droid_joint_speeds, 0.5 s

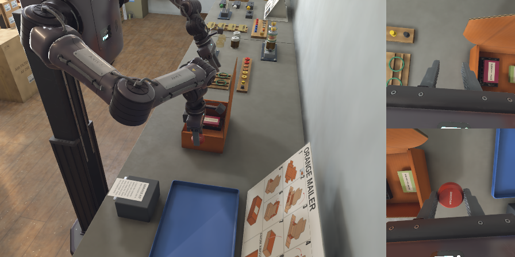R joints 68 24 -90 93 -77 -23 155, 440 -37 136, 7 6 -100, 2 -100 -6, 47. L joints 74 95 -100 122 -38 -23 106, 439 385 208, 50 0 -86, 1 -100 0, 40. Torso joints 945. Base. Camera 600 -880 851, -16 77 -62, 98 22 1

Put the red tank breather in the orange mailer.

[-0.08, -0.90, -0.08, -0.92, 0.08, -0.05, 0.01, 0.60, 0.00, 0.00, 0.00, 0.01, -0.01, -0.01, 0.01, 0.64, 0.000, 0.000, 0.000, 0.000]
